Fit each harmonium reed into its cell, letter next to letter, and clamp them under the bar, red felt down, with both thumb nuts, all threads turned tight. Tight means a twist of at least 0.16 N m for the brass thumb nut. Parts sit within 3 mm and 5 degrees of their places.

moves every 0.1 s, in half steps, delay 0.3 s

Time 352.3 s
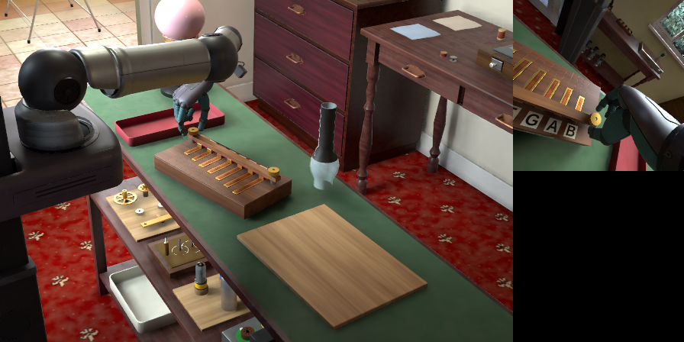C531 R466718664499600501419500441019t515523624i516571625m506543574r490540566l479539559e484644598

Rt500505500i499497501
Rt500505500i500496500
R498500498500502498500t500505500i500493500
R498500498500520500500t499500500i500493500
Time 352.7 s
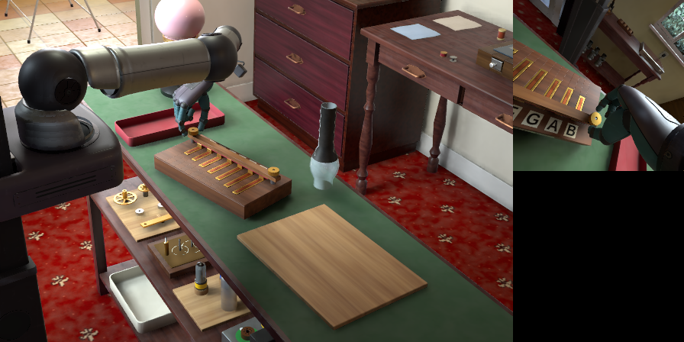C531 R466718664500600500419500441017t515525624i515571626m506543574r490540566l479539559e484644598

R498498498500544500500t500499500
R498498498500570500500t500505499i500496499
R498496498500588500500t501511497i501492497m500500498r500500498l500500499e552506425
R498496498500598500500t502517495i502488495m501500497r500500497l500500497
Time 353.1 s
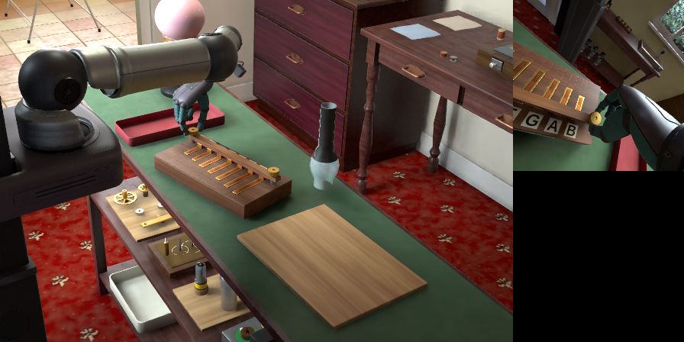C531 R466718664500600500416500446013t515527625i515565626m506543574r490540566l479539559e484644598

R496496498502602500500i502487496l501500497
R496494498502602500500t504516496i502487496m500500497r500500497e548494402
R494494497502602500500m500500497r500500497l501501498
R496496498502602500500m500500497l500500498
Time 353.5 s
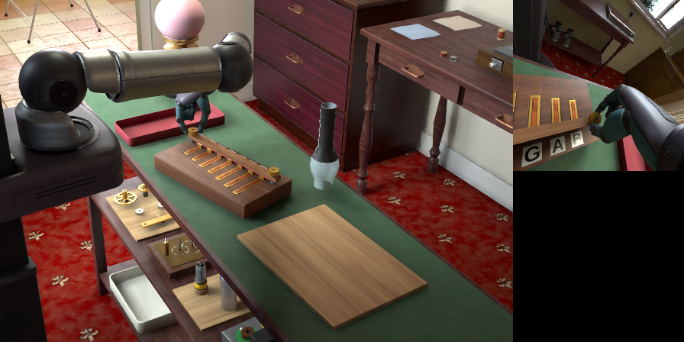C531 R466719664501600499400501501009t513529624i516563625m507544572r490540563l479539557e494644583

R496496496502602500500t505515496m500500497r500500497l500500498
R498496496502598500500t506515496m500500497l500500498
R500494496502592500500t507516495m500500497r500501497l500501498e507410475
R502494498502582500500
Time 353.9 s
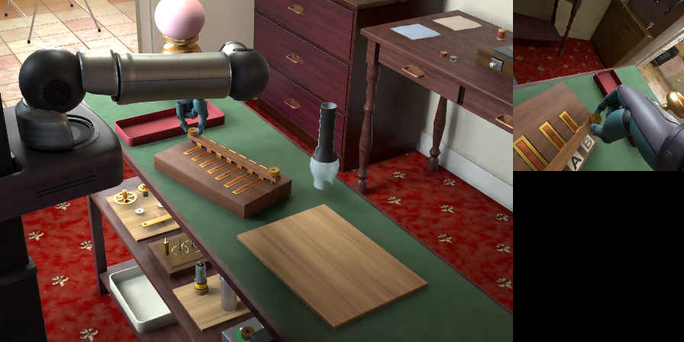C531 R466718664501600499414502551009t512529624i516562625m507544569r490540560l479540555e499641572

R504494498502574500500t509516496i501488496m500500497l500501498
R502496500502562498500t510515496r499501498
R502500500502552498500
R502498500502534500500t512515496m500501499r499501499l500501499
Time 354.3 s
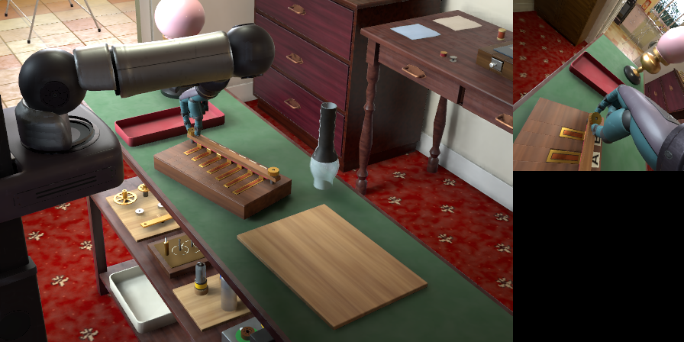C531 R466718664500600499451501587009t510530624i516563625m507544566r490541558l479540553e501627566

hold
hold
R502498498500504500500
R500498498
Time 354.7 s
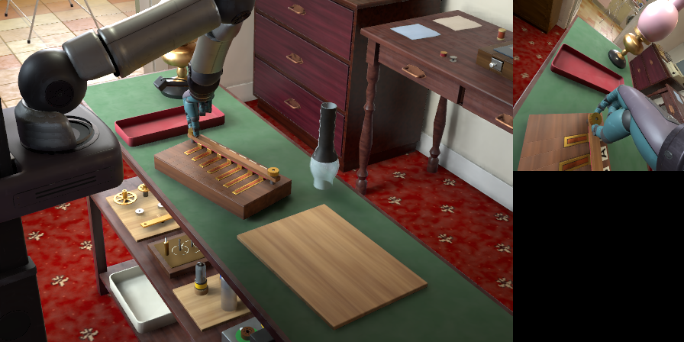C531 R466719664500600499477500597009t509529624i516562625m507545563r490542556l478542551e491604578

hold
hold
hold
Rt507508499i500494499
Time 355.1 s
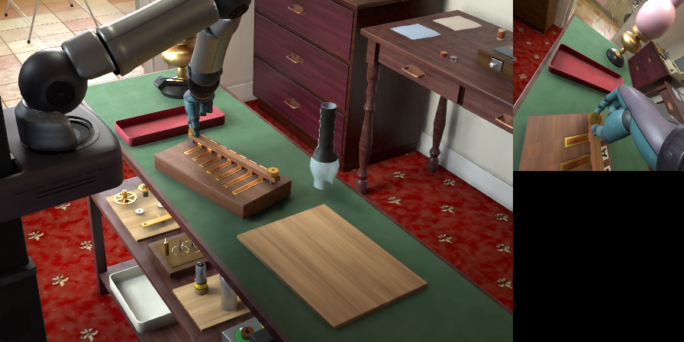C531 R466719665500600499478500597009t509529624i516562625m507545563r490542556l478542551e491604578

R500500498t499500500i500499500
Rt500498500i500502500
R500498498t500496500i500504500
Rt504494500i500507500m500499503r500499502l500499501
R500492498t505494500i499508500m500500506r501497503l501497503
R498476496t505497500i499505500m500500506r500499506l500499504
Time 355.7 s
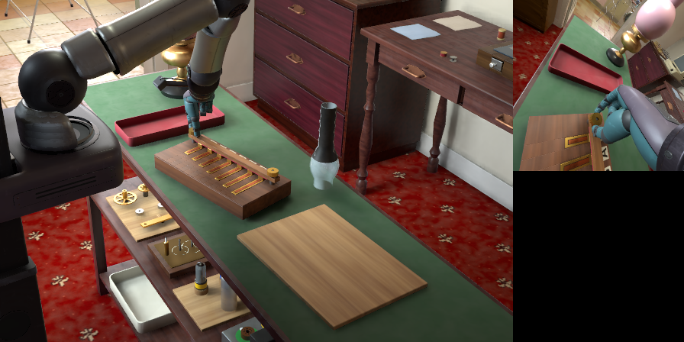C531 R466719665500600499478501598012t508527624i516564625m507545563r490542556l478542551e490603579

R498456496i499502500m500500506r500499504l501499503
R498426496m500499505r500500503l500501504
R499404494t501500500m500499504r500500502l501499504
R490390479m500500502r500500502l501499504
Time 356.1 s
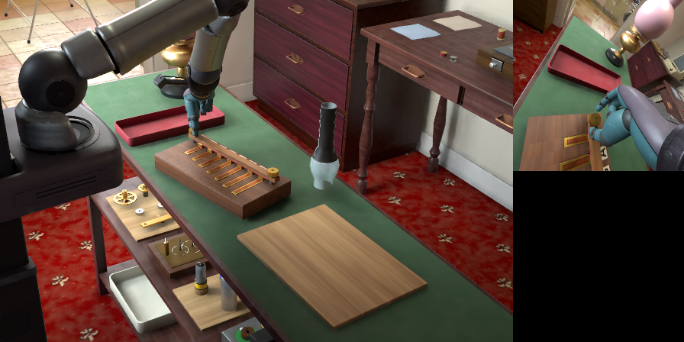C531 R466716664500600499478501598021t514522624i515572625m507544570r490540561l478540555e490601577

R482390460m500500502r500500502e491438429
R467412430r500500502e479426428
R455440407r500500502l500500501e467420434
R448468396e453416449
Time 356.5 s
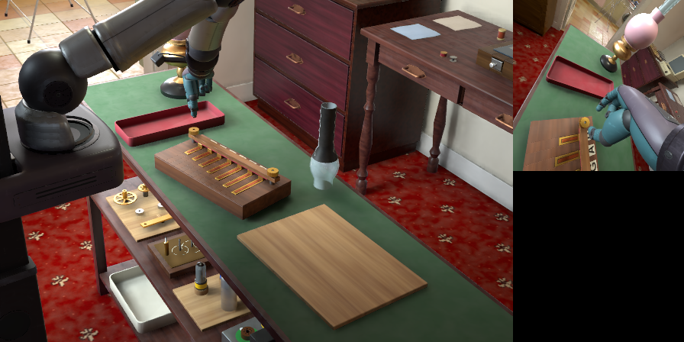C531 R466701663500600500479500598021t514522624i515572625m507543573r490540563l479539559e490596571

R450486398e445420464
R459496413e448436479
R469500432e455452487
R480500458e473472493
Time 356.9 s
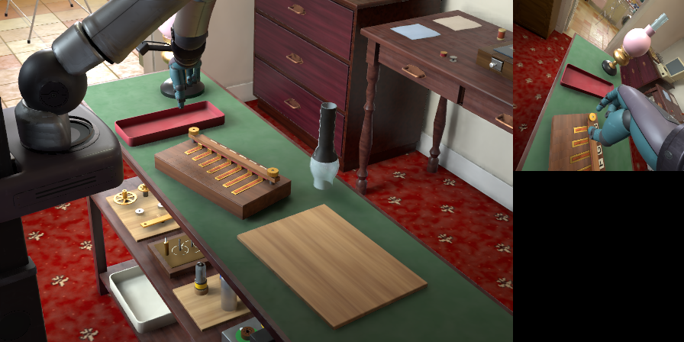C531 R459691648500600500478500598021t514522624i515572625m507543574r490540565l479539560e485581560

Re488488497
hold
hold
hold
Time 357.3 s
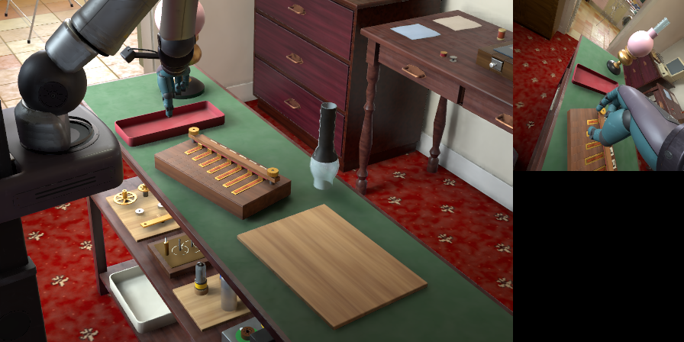C531 R454691638500600500478500598021t515522624i515572625m507543574r490540566l479539560e476571557

hold
hold
hold
hold
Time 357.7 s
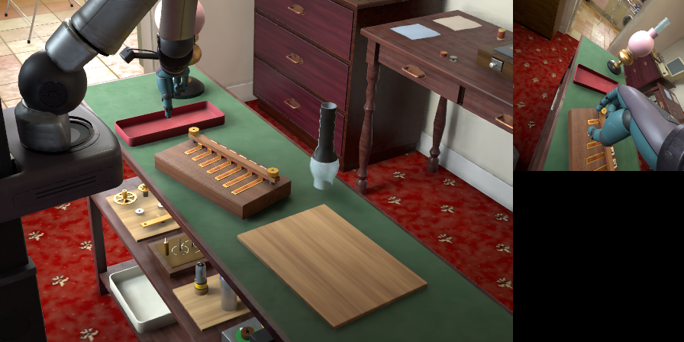C531 R454691637500600499478501598021t515522624i515572625m507543574r490540566l479539560e476571557

hold
hold
hold
hold
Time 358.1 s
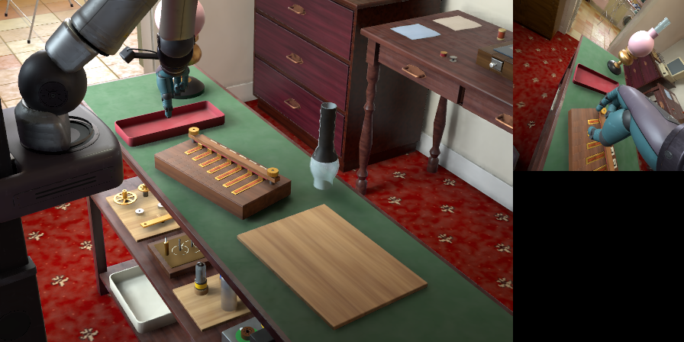C531 R454691637500600499478501598021t515522624i515572625m507543574r490540566l479539560e476571557

done
